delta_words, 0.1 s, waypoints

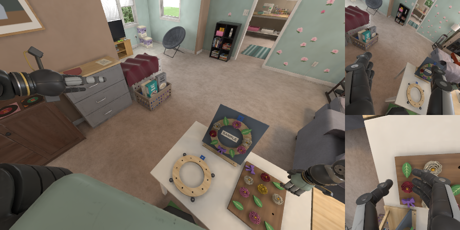R 637 739 185, 17 98 13, -61 21 -76, 43, tips 0 -31 145, 23 29 146, 0 29 146, -23 29 146. L -305 246 394, 49 43 76, 86 -34 -37, 126, tips 0 76 145, 23 -74 147, 0 -74 147, -23 -74 147. Base. Camera 861, 0 73 68, 100 0 0

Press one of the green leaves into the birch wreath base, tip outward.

R right 1 down 18 tipnear 6 tipleft 8 open 1t500500500i500500500m500500500r500500500 L right 0 tipaway 0 B500500500
